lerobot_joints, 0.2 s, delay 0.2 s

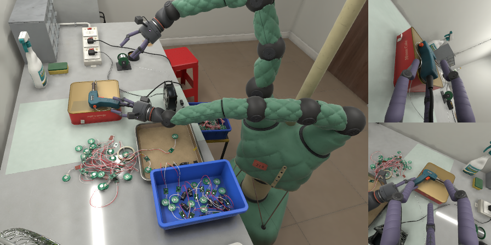R joints 85 -16 15 98 64 48 39, 237 -714 283, 72 -39 -58, 2 -82 57, 70. L joints -63 98 3 33 147 27 110, 363 -703 93, 19 -98 -1, 0 -1 100, 51. Torso joints 39. Camera 985 -111 842, -65 -28 -71, -47 88 9
{"right_j1.pos": 84.8, "right_j2.pos": -16.3, "right_j3.pos": 15.5, "right_j4.pos": 97.8, "right_j5.pos": 63.6, "right_j6.pos": 47.9, "right_j7.pos": 38.9, "right_grip.pos": 69, "left_j1.pos": -63.4, "left_j2.pos": 98.3, "left_j3.pos": 3.0, "left_j4.pos": 32.6, "left_j5.pos": 147.4, "left_j6.pos": 27.0, "left_j7.pos": 110.2, "left_grip.pos": 50, "t1.pos": 38.9}

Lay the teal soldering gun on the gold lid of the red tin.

{"right_j1.pos": 84.8, "right_j2.pos": -16.4, "right_j3.pos": 15.5, "right_j4.pos": 97.9, "right_j5.pos": 63.6, "right_j6.pos": 47.9, "right_j7.pos": 38.9, "right_grip.pos": 69, "left_j1.pos": -60.9, "left_j2.pos": 74.4, "left_j3.pos": 14.3, "left_j4.pos": 60.9, "left_j5.pos": 153.8, "left_j6.pos": 37.1, "left_j7.pos": 99.7, "left_grip.pos": 50, "t1.pos": 38.9}
